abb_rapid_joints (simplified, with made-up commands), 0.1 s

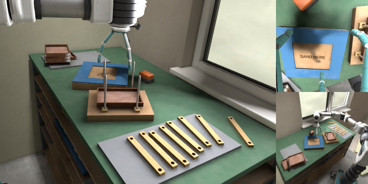R joints 93 44 -89 71 -91 90 23, 645 -260 919, 1 0 -100, -100 -6 -1, 175, tips 0 -95 200, 82 47 199, -82 47 199. Torso joints 324. Base. Camera -260 -841 1290, 80 41 -44, 49 -87 8
MoveAbsJ [92.8,43.8,-88.8,70.5,-91.1,90.4,23.4], v10, fine, tool0;
g_MoveTo 174.9;
Set_thumb [0.0,-94.8,199.7];
Set_index [81.8,47.0,199.2];
Set_middle [-81.7,47.2,199.4];
Set_torso [323.7];
Set_base [0.0,0.0,0.0];

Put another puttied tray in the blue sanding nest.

MoveAbsJ [92.8,43.7,-88.8,70.3,-91.1,90.4,23.4], v100, fine, tool0;
Set_thumb [0.0,-94.8,199.0];
Set_index [81.8,46.9,199.3];
Set_middle [-81.7,46.7,199.5];
Set_base [1.0,-1.1,1.9];
